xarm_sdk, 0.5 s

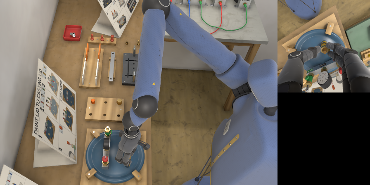R 551 131 108, 1 2 -100, 37 93 2, 17, tips 0 -20 176, 15 17 178, -15 23 179. Base. Camera 467 826 1389, 6 -63 -77, -98 -19 7
arm.set_servo_cartesian([551.4, 130.8, 108.0, 179.0, 0.0, 158.4])
arm.set_gripper_position(98)
arm.move_thumb(0.0, -19.9, 176.0)
arm.move_index(15.2, 16.7, 177.5)
arm.move_middle(-15.2, 23.5, 178.5)
base.move(0.0, 0.0, 0.0)

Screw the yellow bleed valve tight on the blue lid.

arm.set_servo_cartesian([551.3, 131.7, 107.0, 179.5, 0.2, 127.4])
arm.set_gripper_position(14)
arm.move_thumb(0.0, 8.3, 162.5)
arm.move_index(15.2, -3.8, 168.3)
arm.move_middle(-15.2, -3.4, 167.6)
base.move(0.1, -0.1, 0.0)
